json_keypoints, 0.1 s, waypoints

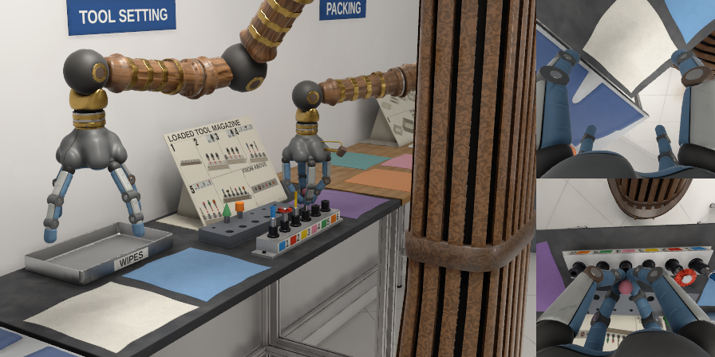R 406 -176 105, 0 0 -100, 73 69 0, 9, tips 0 -14 178, 15 0 178, 0 15 178, -14 0 179. L 438 569 231, 0 0 -100, 0 -100 0, 195, tips 0 110 179, 110 0 179, 0 -110 179, -110 0 179. Base. Camera -584 1523 648, 53 -81 -24, -84 -55 0
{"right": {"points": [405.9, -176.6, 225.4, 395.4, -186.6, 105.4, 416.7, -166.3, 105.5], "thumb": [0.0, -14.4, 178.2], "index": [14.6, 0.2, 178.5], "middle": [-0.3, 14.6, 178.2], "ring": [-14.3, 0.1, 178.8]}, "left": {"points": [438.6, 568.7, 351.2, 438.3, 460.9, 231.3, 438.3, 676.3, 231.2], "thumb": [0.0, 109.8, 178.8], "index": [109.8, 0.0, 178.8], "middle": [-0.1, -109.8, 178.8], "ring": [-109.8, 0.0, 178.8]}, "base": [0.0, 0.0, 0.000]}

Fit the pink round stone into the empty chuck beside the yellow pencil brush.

{"right": {"points": [406.7, -176.9, 216.6, 399.6, -183.3, 96.5, 414.4, -169.7, 96.6], "thumb": [0.0, 4.3, 166.4], "index": [-14.1, 0.2, 159.4], "middle": [-1.0, -12.4, 160.2], "ring": [14.7, 0.2, 158.9]}, "left": {"points": [438.7, 568.8, 351.1, 438.6, 461.0, 231.2, 438.6, 676.4, 231.0]}}
